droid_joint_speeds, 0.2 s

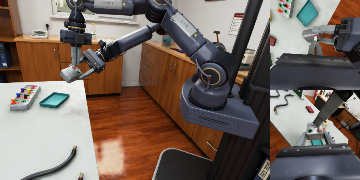R joints -31 77 3 51 71 23 43, 621 324 157, 33 87 -37, 85 -10 52, 59. L joints -21 60 -75 51 34 84 120, 610 340 207, 1 12 -99, -51 -85 -11, 4. Torso joints 495. Camera 149 883 396, 30 -87 -40, -93 -36 9

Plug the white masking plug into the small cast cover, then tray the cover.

[0.00, 0.00, 0.00, 0.00, 0.00, 0.00, 0.00, 0.55, 0.02, 0.02, 0.02, -0.03, 0.01, -0.01, 0.02, 0.94, 0.000]
